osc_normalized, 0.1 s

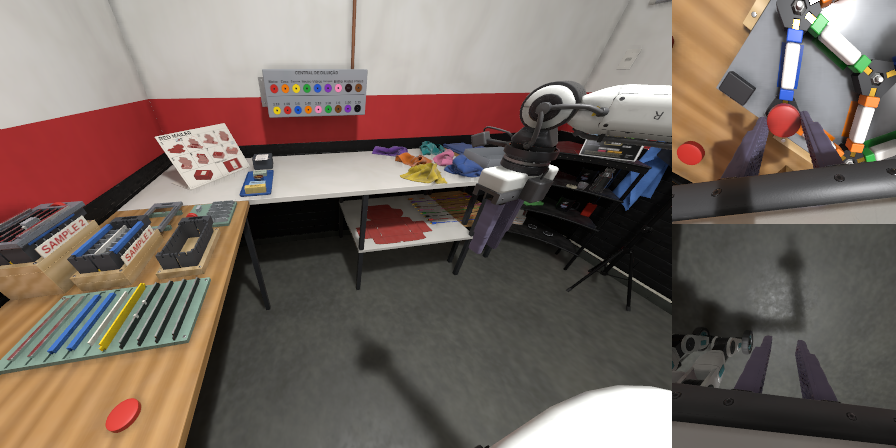R 344 -480 242, 0 0 -100, -7 -100 0, 35. L 226 550 75, 0 0 -100, -86 -51 0, 47. Base. Head -26 34. Camera 150 -38 542, 74 -36 -56, -43 -90 0

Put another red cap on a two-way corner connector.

[0.000, 0.000, 0.000, 0.000, 0.000, 0.000, 0.46, 0.003, 0.006, -0.013, 0.000, 0.000, 0.000, 0.41, 0.000, 0.000, 0.000, 0.000, 0.000]
